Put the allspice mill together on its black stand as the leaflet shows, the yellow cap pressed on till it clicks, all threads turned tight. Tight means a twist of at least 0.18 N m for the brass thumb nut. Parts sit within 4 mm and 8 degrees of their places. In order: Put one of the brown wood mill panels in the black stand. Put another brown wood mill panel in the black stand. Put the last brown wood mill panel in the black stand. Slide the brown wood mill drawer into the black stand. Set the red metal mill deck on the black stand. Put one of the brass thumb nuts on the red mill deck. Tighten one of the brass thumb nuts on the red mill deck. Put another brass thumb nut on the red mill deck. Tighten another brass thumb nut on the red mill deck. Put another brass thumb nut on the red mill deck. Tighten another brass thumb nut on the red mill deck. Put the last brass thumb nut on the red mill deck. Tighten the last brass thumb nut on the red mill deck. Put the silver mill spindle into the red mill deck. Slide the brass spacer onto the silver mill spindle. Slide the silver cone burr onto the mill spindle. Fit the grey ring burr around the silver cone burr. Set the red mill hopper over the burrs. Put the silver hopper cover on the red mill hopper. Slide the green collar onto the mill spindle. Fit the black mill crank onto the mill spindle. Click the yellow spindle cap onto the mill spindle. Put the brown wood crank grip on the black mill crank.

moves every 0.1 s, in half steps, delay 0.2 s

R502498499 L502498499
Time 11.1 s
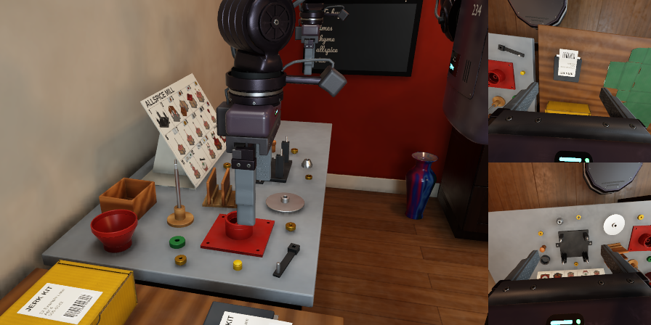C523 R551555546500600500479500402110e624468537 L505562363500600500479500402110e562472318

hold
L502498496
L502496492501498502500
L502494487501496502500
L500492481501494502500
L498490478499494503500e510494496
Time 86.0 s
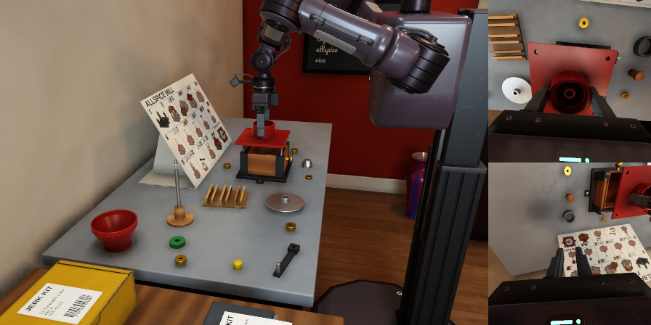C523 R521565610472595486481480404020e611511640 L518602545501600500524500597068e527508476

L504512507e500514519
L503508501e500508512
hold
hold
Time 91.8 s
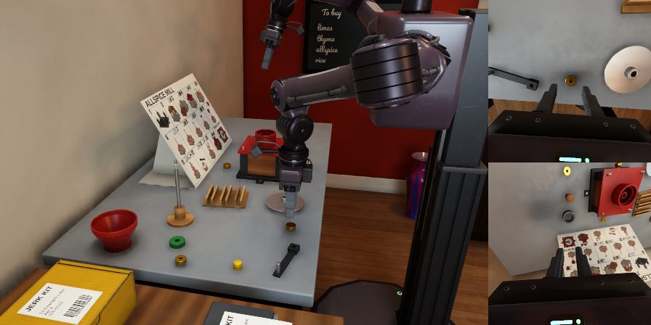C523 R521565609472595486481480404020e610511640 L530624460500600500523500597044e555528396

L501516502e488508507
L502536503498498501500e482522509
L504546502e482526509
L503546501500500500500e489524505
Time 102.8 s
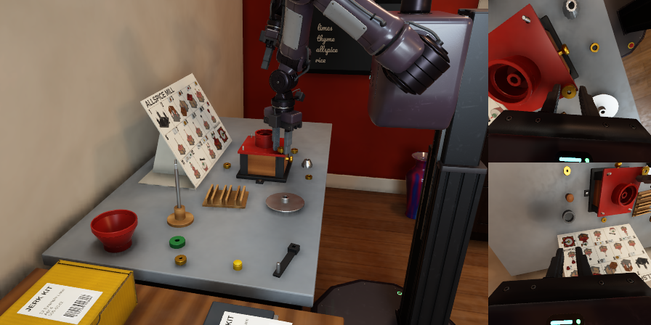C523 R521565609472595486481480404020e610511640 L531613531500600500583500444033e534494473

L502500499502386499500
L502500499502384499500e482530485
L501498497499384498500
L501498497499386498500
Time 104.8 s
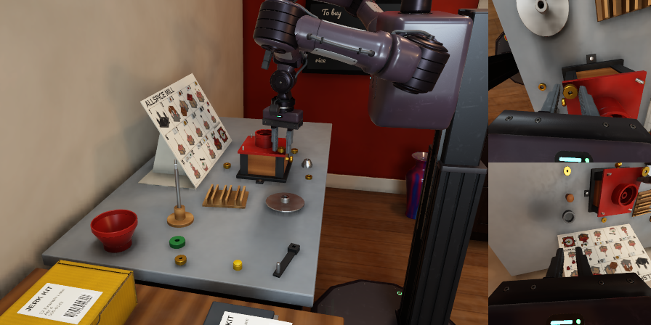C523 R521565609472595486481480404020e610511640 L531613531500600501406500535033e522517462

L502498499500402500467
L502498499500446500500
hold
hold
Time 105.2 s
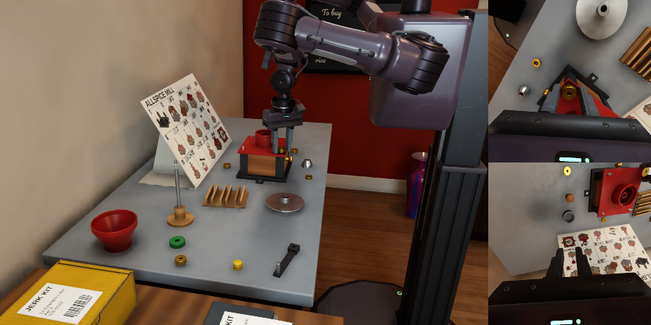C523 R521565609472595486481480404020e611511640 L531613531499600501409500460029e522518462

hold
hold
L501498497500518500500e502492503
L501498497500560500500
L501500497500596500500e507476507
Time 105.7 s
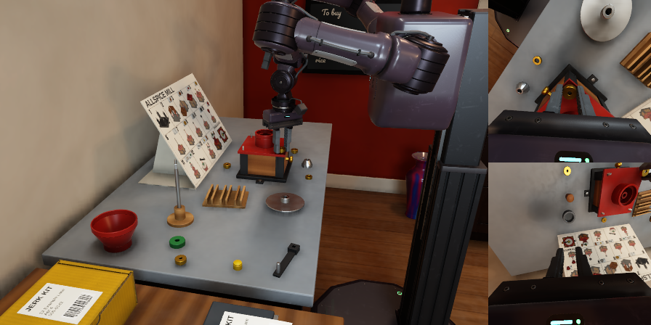C523 R521565609472595486481480404020e610511640 L531613531500600501408500461024e522517462

L501500497501610502500
L502500496501612502500
L502500496501612502500e511474514
L502500496501612502500
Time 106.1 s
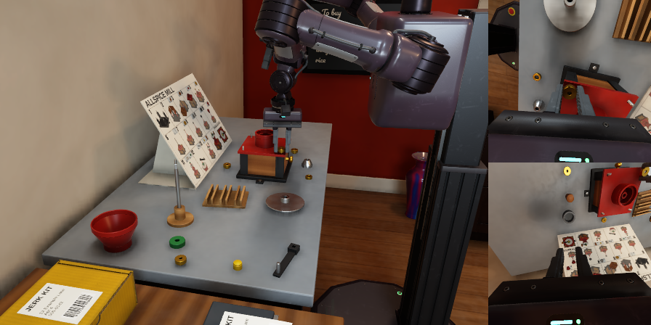C523 R521565609472595486481480404020e610511640 L531613531500600501402500520023e523513463

L502500496499612503500
L502500496499612503500e514468515
L502500496501614502500
L504500495501602502500
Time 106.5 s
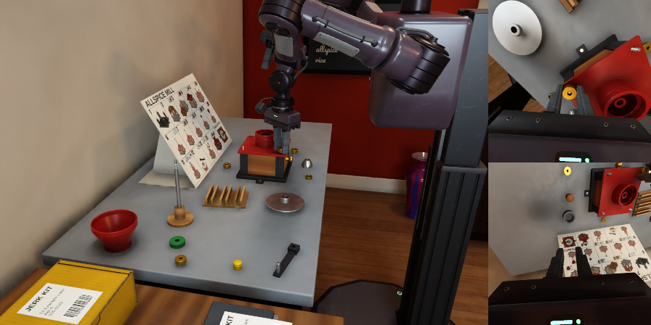C523 R521565610472595486481480404020e610511640 L530613531501600501450499587023e525508465

L504500495501572502500
L504500495501548502500
L503500493500538500500e508488509
L503500493500536500500
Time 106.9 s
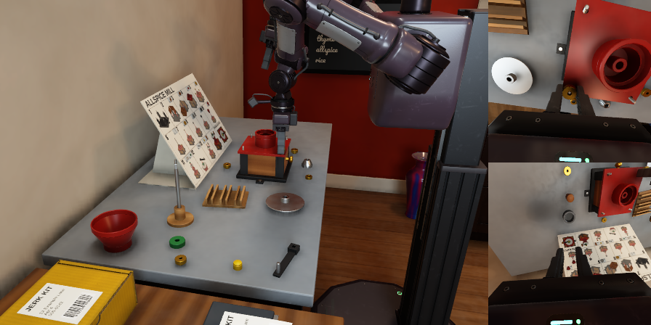C523 R521565610472595486481480404020e610511640 L530613532501600501523499597023e528502468

L503500493500536500500
L503500493500548500500
L503500493501578502500
L503500493501602502500e520474521
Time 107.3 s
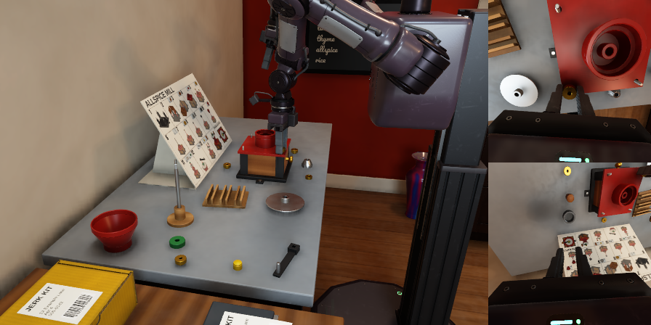C523 R521565610472595486481480404020e610511640 L530613532501600501550499586023e530499470

L503500493498610501500
L503500493498612501500
L502500492499612503500
L502500492499612503500e528474527
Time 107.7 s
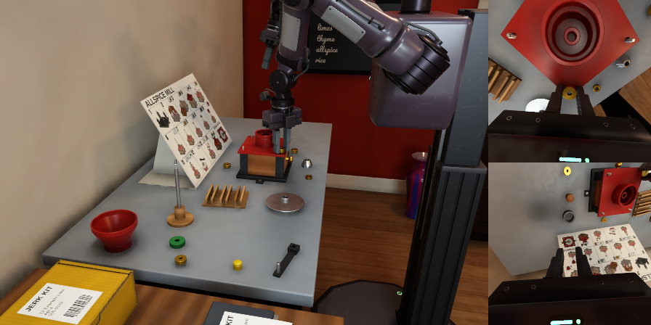C523 R521565610472595486481480404020e610511640 L531614532501600501596499528023e534493474

L500500493499612503500e517484520
L500500493499612503500e510492513
L500500493499612503500e502500508
L500500493499612503500e501500506
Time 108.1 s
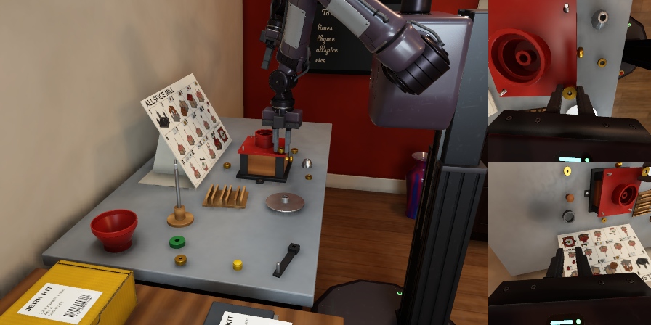C523 R521565610472595486481480404020e610511640 L531614532501600501590500456023e538490476

L500500493499612503500e500500504
L499500494499598503500
L499500494499570503500
L499500494501548502500
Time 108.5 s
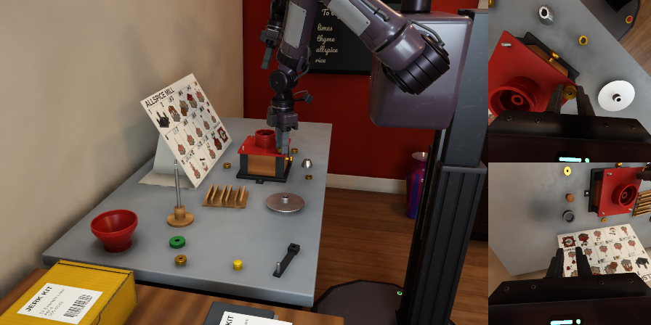C523 R521565610472595486481480404020e610511640 L531614532501600501526501403023e539489477

L499500494501538502500
L499500494501536502500
L500500496501536502500
L500500496499530503500
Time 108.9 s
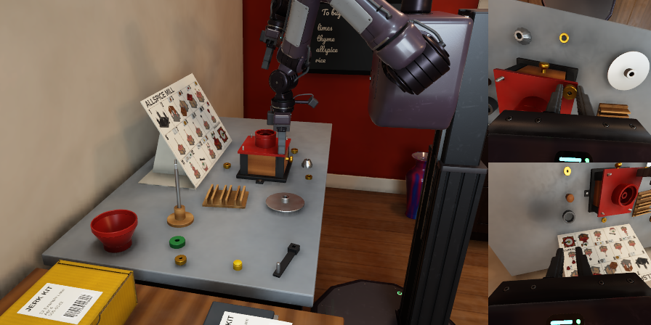C523 R521565610472595486481480404020e610511640 L531614532500600501483501402023e541487479

L500500496501516502500
hold
hold
L500500496501498502510
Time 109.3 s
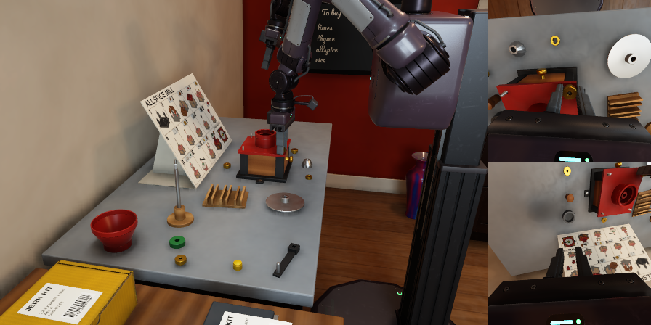C523 R521565609472595486481480404020e610511640 L531614532500600501462501407023e543486480

hold
hold
hold
L501498497500496500500
L503498498500460500500
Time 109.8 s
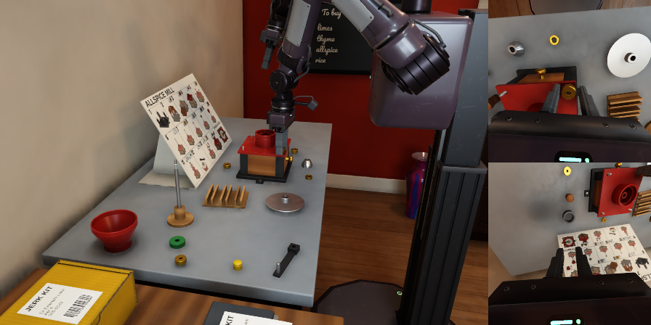C523 R521565609472595486481480404020e610511640 L530614531500600501462501407033e543486480

L503498498500414500500
L503500498500390500500
L501500497500384500500
L501500497500382500500e473528484
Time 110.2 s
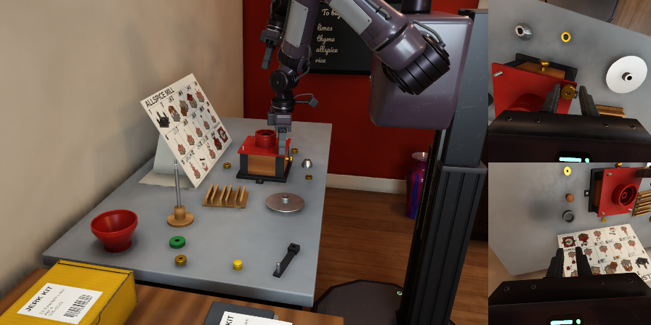C523 R521565609472595486481480404020e610511640 L531614531500600501504501400033e540488478

L502498499500384500500
L502498499500384500500
L502498499502384499500
L501500497502382499500e478530483
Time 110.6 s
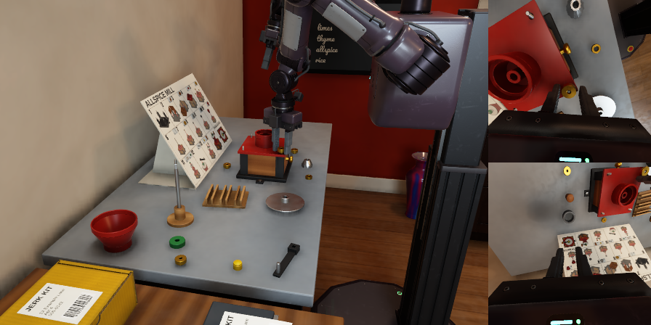C523 R521565609472595486481480404020e610511640 L531614531500600500580500440033e534494474

L502500496499384498500
L503498498499384498500
L502498499500384500500
L501500497500384500500e485530488
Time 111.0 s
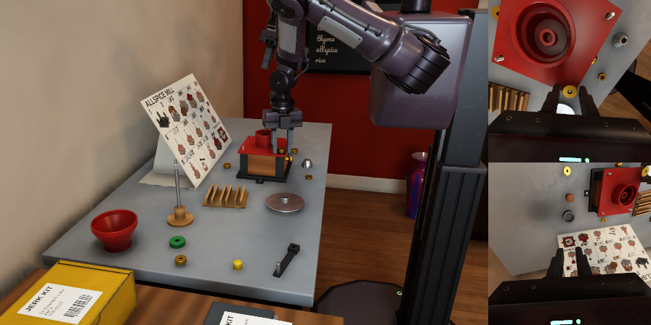C523 R521565609472595486481480404020e610511640 L531614531501600500597499524033e529500469

L501500497500384500500
L503498498499382498500
L502498499499382498500e486528490
L502500499500384500500
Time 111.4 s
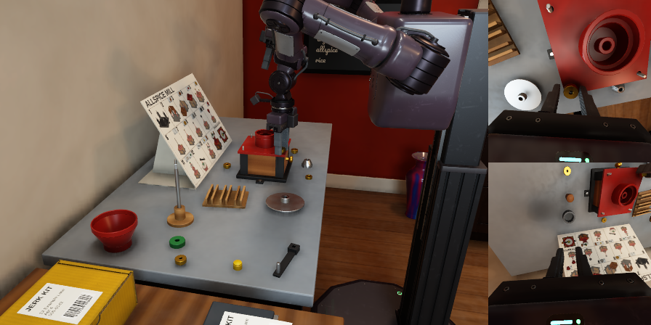C523 R521565609472595486481480404020e610511640 L531614531501600501543499590033e525507466

L501500497500384500500
L502500496499384498500
L501498497499382498500e492524495
L502498499500382500500e497516502
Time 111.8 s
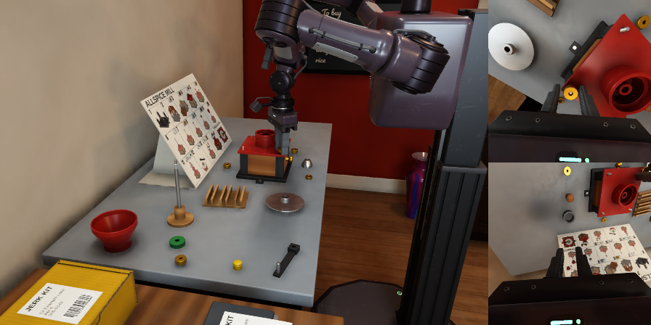C523 R521565609472595486481480404020e611511640 L531614531501600501448499585033e522516462

L502498499500384500500e500502504
L503500498499384498500
L502500496499382498500e499502503
L501500497500382500500e501494502
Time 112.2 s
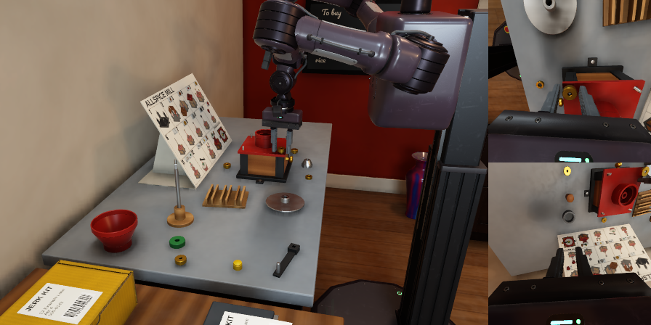C523 R521565609472595486481480404020e611511640 L531614531500600502401500513033e521518462

L501498497500388500467
L503498498500424500500
L501498497500468500500
hold
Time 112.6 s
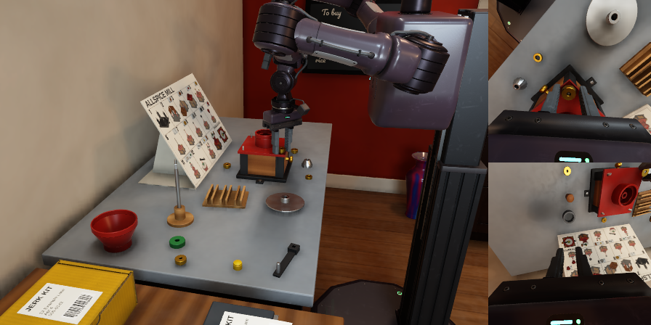C523 R521565609472595486481480404020e611511640 L531614531500600501419500441030e521519461

L498498497500504500500
L498500497500542500500
L498500497501586502500e506478506
L498500497501612502500
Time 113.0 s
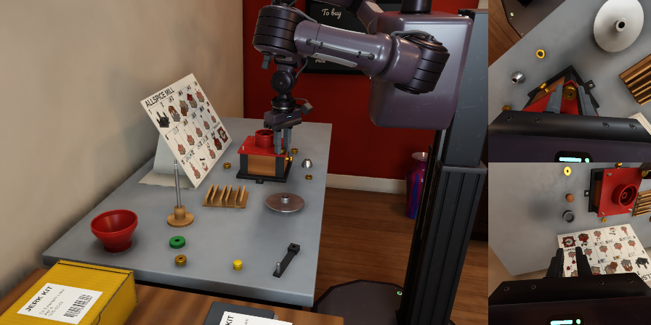C523 R521565609472595486481480404020e610511640 L531614531500600501418501442025e521520461

L501500497501618502500
L501500497501618502500e510470513
L501500497501618502500
L502500496501618502500
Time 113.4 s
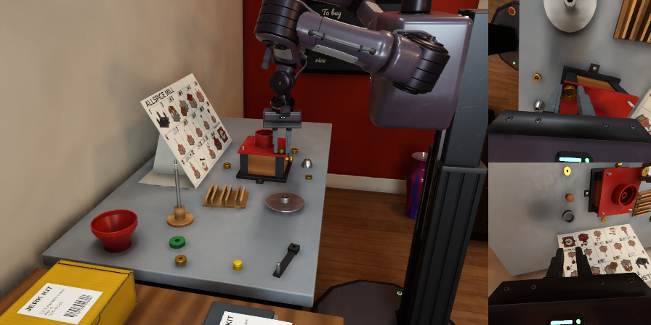C523 R521565609472595486481480404020e610511640 L530614531501600502402500520025e522515462

L504500495501616502500e513470513
L504500495501618502500
L506500494499616503500
L506500494501616502500e516470518
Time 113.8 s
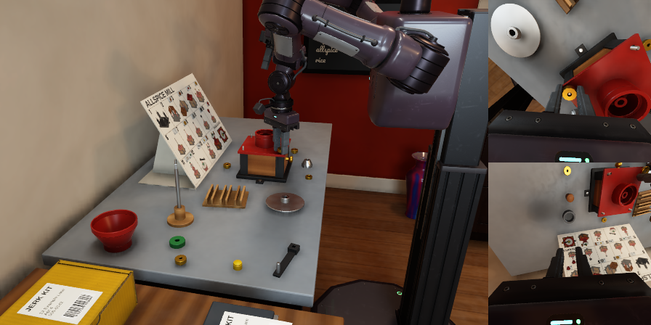C523 R521565610472595486481480404020e610511640 L530614531502600502454499589025e525508465

L506500494501618502500e519468519
L506500491501618502500e519472519
L506500491500618500500e519472519
L505500490498616501500e521472522
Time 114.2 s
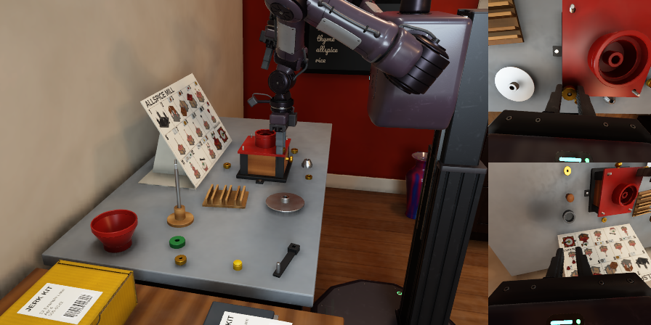C523 R521565610472595486481480404020e611511640 L530614532500600501539499592025e529501469

L501500490498616501500e522472524
L502500492498616501500e523474526
L501500490498616501500
L501500490498618501500
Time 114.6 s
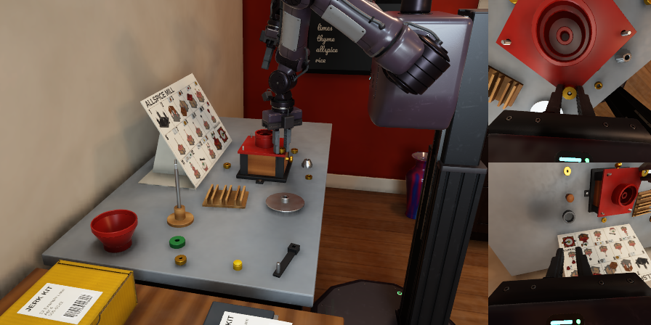C523 R521565610472595486481480404020e610511640 L531614532501600501596499528023e533495473

L501500490499618503500e515486517
L501500490499616503500e509492511
L499500491499616503500e504498507
L499500491499616503500e498504501
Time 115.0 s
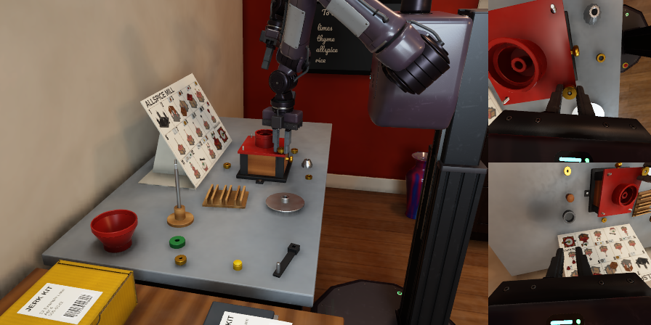C523 R521565610472595486481480404020e610511640 L531614532500600501582500443023e538490476

L499500491499616503500e504498507
L499500491499616503500
L500500493499612503500
L500500493499576503500
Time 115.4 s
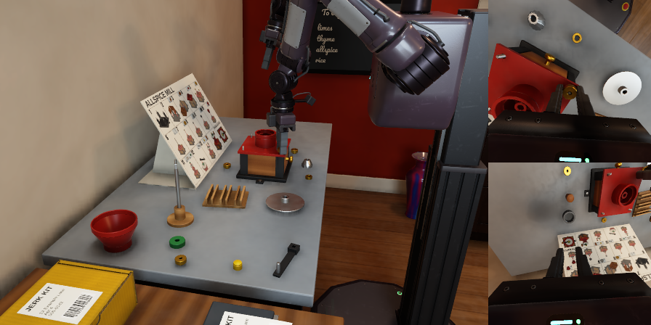C523 R521565609472595486481480404020e610511640 L531614532500600501508501400023e539489477

L500500493499530503500
hold
L499500491500500500500
hold
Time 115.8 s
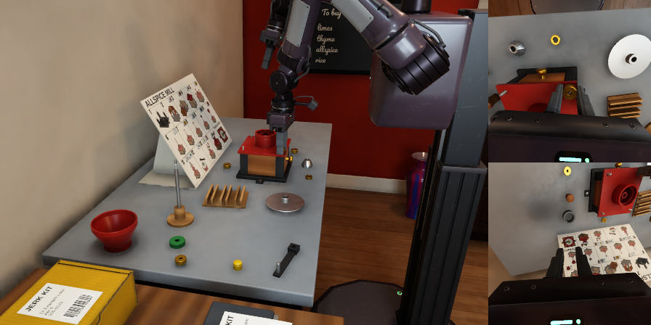C523 R521565610472595486481480404020e610511640 L531614532500600501463501407023e542486480

hold
L501498497500500500500
hold
hold
hold
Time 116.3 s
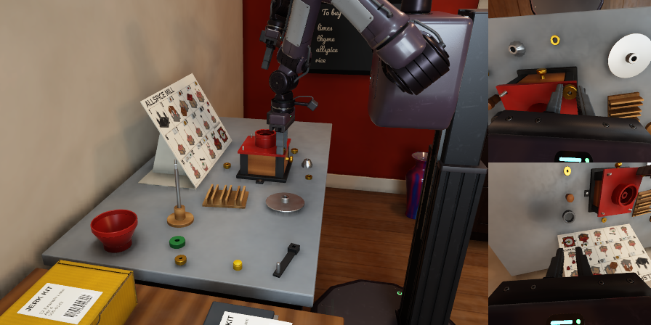C523 R521565609472595486481480404020e610511640 L531614532500600501462501407023e542486480

L502498499500500500500
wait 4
L502498499500500500510
hold
hold
hold
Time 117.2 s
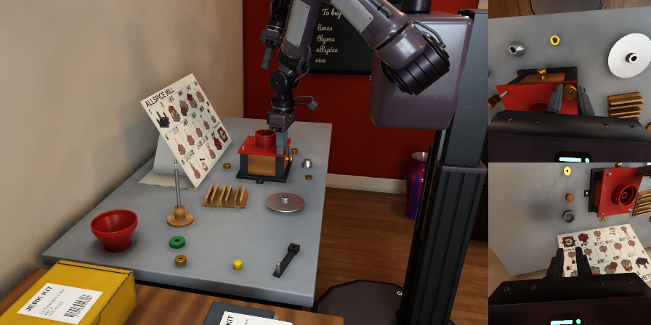C523 R521565609472595486481480404020e610511640 L531614532500600501462501407023e542486481

hold
L502500496
L501500494500476500500
L500500493500434500500
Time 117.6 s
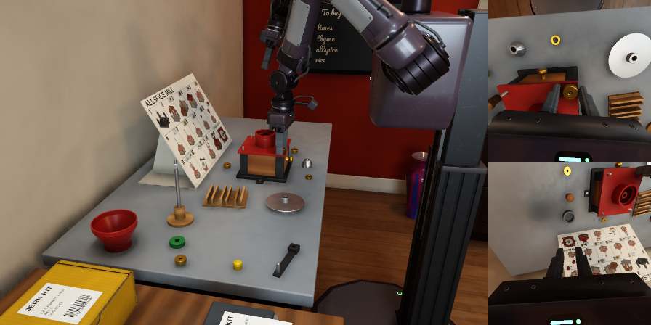C523 R521565610472595486481480404020e610511640 L531614532500600501462501407033e542486481

L500500493500404500500
L501498494500394500500
L501498497500392500500
L501500497501394497500
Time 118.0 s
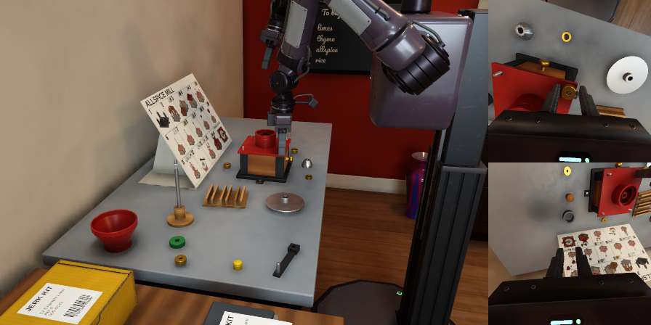C523 R521565609472595486481480404020e610511640 L531614531500600501514501401033e537490476

L501500497501394497500e478524483
L502498499500392500500
L503498498500394500500
L503500498500394500500
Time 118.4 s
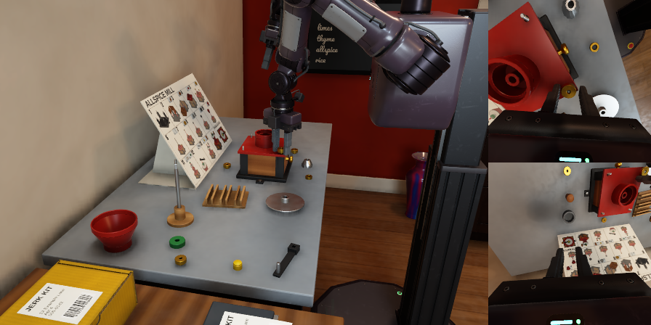C523 R521565609472595486481480404020e610511640 L530614531500600501582500443033e532496472

L501500497500392500500
L502498496501392497500e484528486
L502498496502394499500
L501498497500394500500
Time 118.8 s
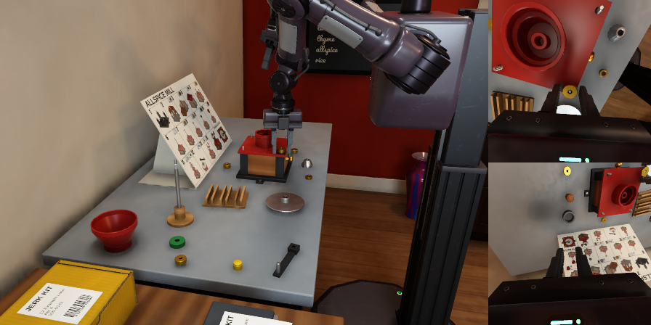C523 R521565609472595486481480404020e610511640 L531614531500600501598499520033e528502468

L502500499499392498500
L502500499499392498500e487528494
L502500499500394500500
L501498497500394500500
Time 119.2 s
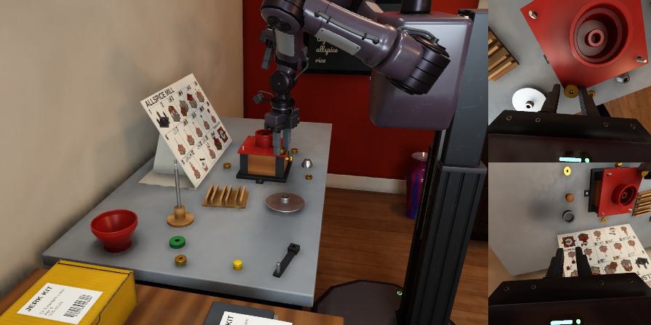C523 R521565609472595486481480404020e610511640 L531614531501600501561499579033e525507465

L502498496500414500467
L503500498500456500500
L502500499500488500500
hold
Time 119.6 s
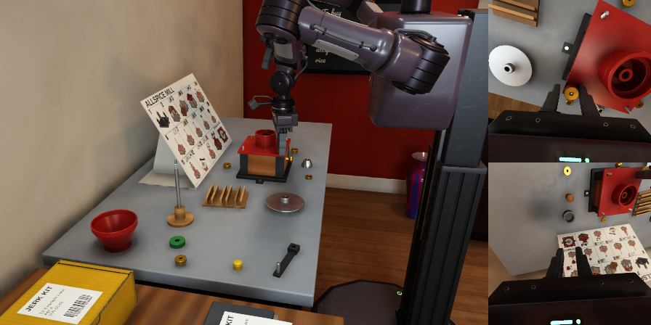C523 R521565609472595486481480404020e611511640 L530614531500600501490499600033e523513463

hold
hold
hold
hold
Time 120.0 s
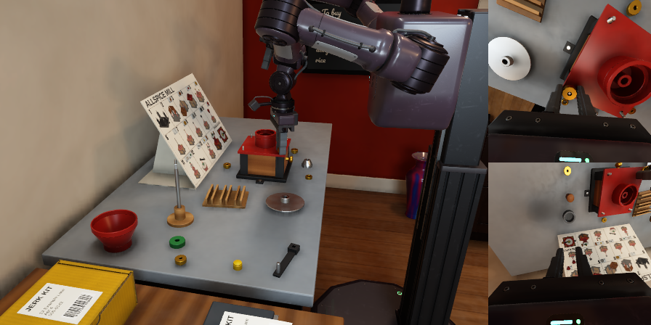C523 R521565610472595486481480404020e611511640 L530614532500600502485498599025e523513463

L504498491500522500500e504488502
L504500491500566500500e508480509
L504500491500598500500e511474510
L504500491501610502500
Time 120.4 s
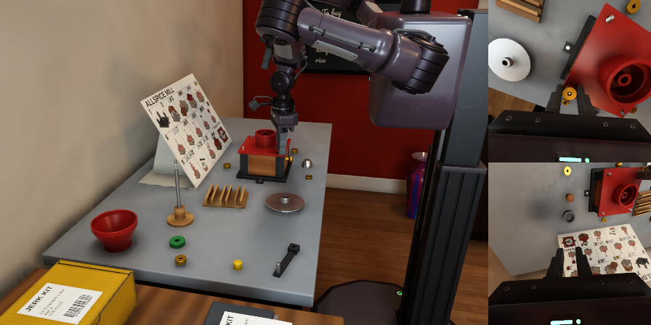C523 R521565610472595486481480404020e611511640 L530614532500600502491498600025e523512463

L504500491499614503500
L503500489498614501500
L503500489498614501500e517470520
L503500489498612501500e518466522
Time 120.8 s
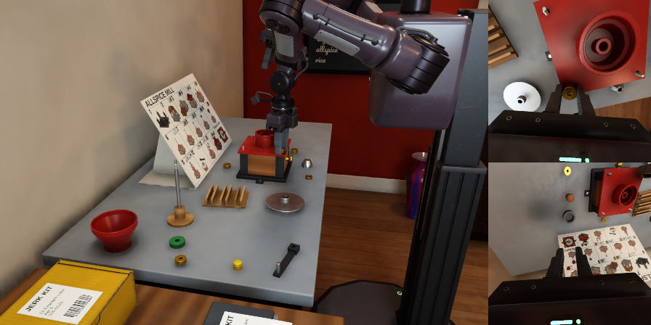C523 R521565610472595486481480404020e610511640 L530614532500600502571498570025e526505466

L503500489497612502500
L502500487498614504500
L500500488498604501500
L501500490498582501500
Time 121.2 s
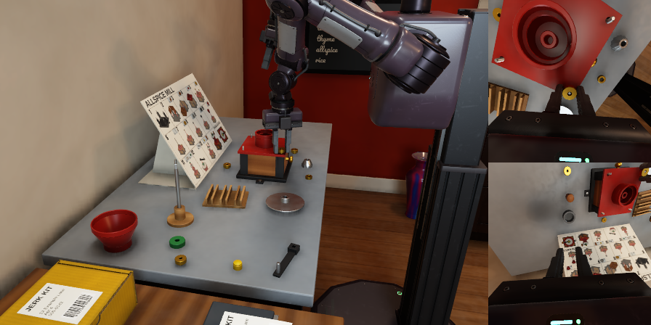C523 R521565610472595486481480404020e610511640 L531614532501600502600499504025e529500469

L502500492498566501500
L502500492498562501500
L502500492499560503500e518482517
L502500492499560503500
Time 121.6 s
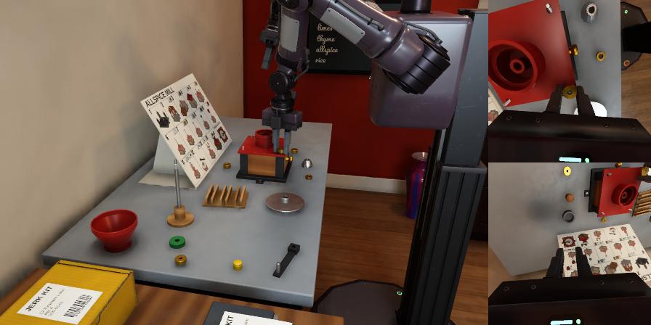C523 R521565609472595486481480404020e610511640 L530614531501600501579500439023e533495472

L502500492498556501500
L502498496500480500500
hold
hold
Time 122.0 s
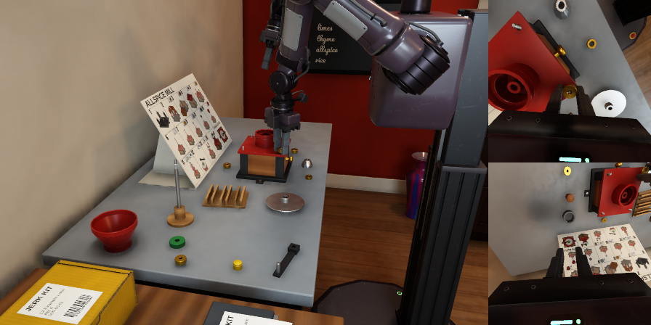C523 R521565610472595486481480404020e610511640 L530614531500600501554501416024e535492474

hold
hold
L501498497500500500517
hold
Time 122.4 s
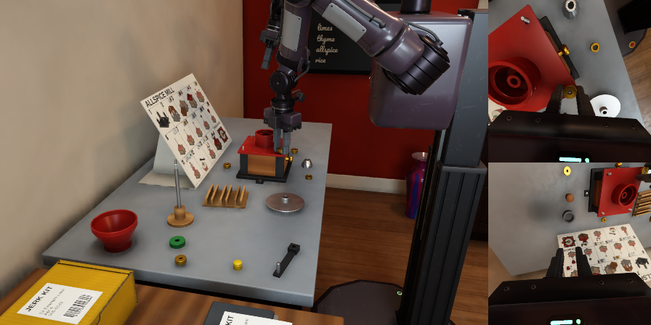C523 R521565609472595486481480404020e610511640 L530614531500600501567501426023e534494473

hold
hold
hold
hold
hold
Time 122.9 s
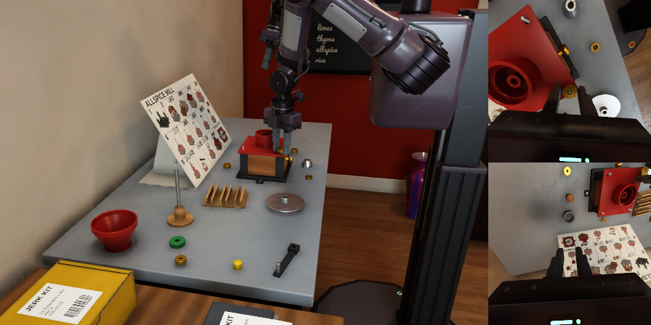C523 R521565609472595486481480404020e610511640 L530614531500600501567501426037e534494473

hold
R511514491507482500524 L503482498
R520532483514460501500 L502462496
R529548475519440500500 L498438492502496499500
R534558472522424501500 L493422485503492501500
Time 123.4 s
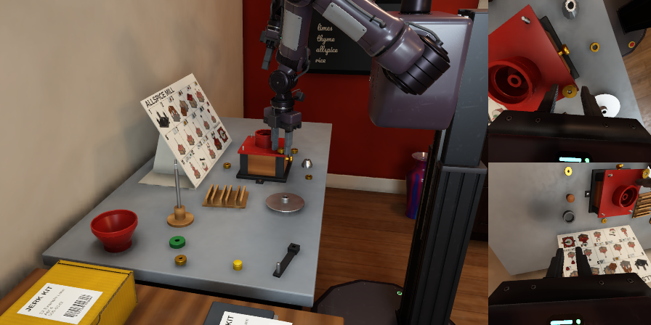C523 R522568609474596487490484402020e610512640 L530611531500600501567501426040e535491471

R536562471523418500500e497504502 L482426464504480502500
R538564470523416500500e492498498 L469436442505468504500
R537562468521416499500e486498497 L458446425508458505500
R537564468520416497500 L450448416509452504500e518500392
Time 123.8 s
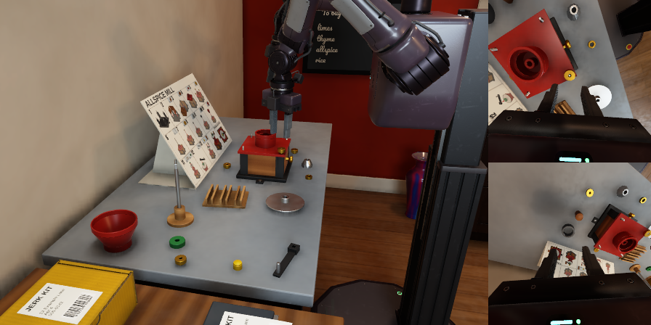C523 R529579604480597489538498408044e610513641 L528598528499600503573503432040e539486462

R537564468517416497500 L448452412511448503500e512526382
R536564471516416495500 L449456409511448503500e512542382
R537566472514416496500 L449456409513448502500e516552389
R537566472511416495500e463514497 L446456409513448502500e526548402
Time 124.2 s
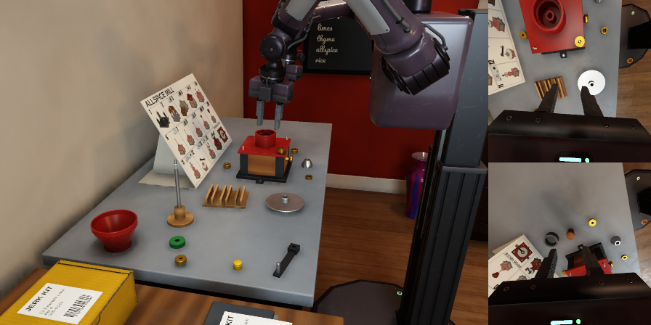C523 R537595596488599493590508456044e606513640 L516585508493599510594510466040e545489431

R537568472510418494500e458520497 L446458409513448502500
R534568475510424494500e452524494 L447458410514448501500
R529564478506432494500e456526494 L447456410515448498500
R525560480504444495500e462534495 L448458412515450498500
